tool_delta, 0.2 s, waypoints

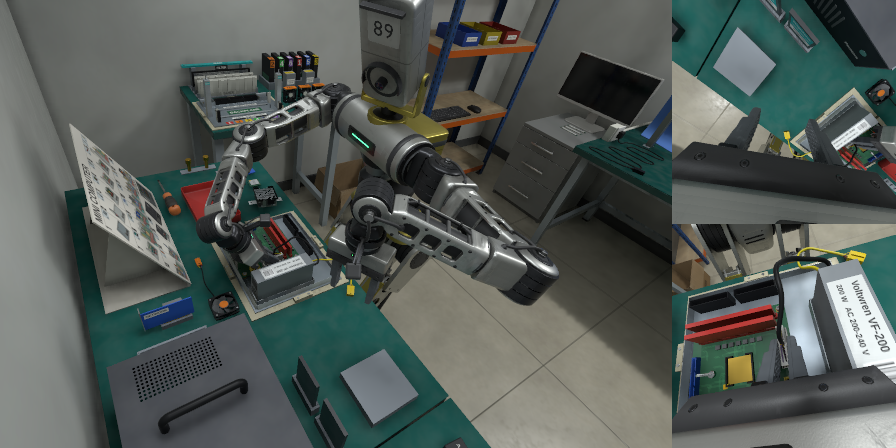R -77 727 696, 57 74 36, 53 0 -85, 11. L 103 556 471, 0 100 0, -88 0 47, 64. Base. Camera 777, 8 64 76, 99 -13 0

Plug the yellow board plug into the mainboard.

R503500497501500500489 L423522551494468476469 B500500500
